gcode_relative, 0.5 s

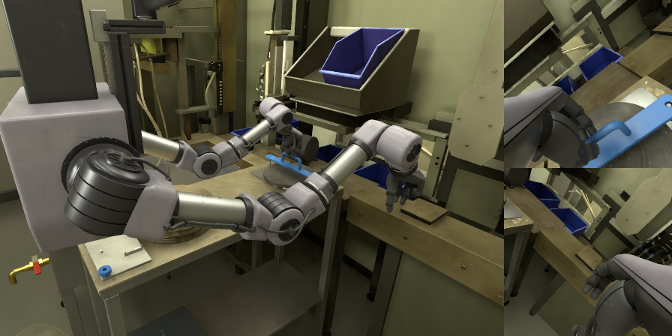R 729 -200 142, 1 0 -100, 94 34 1, 47, tips 15 16 124, 23 77 125, 5 78 125, -11 40 66, -27 37 59. L 726 289 106, -1 1 -100, -98 -18 0, 8, tips 15 -35 124, 21 -58 125, 5 -58 125, -12 -42 56, -28 -39 51. Base. Camera 29 -700 578, 43 81 -41, 89 -46 2

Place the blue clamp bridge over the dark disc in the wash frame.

T2 G91 G1 X0.9 Y0.0 Z-6.2 A0.0 B0.0 C0.0 S0.0
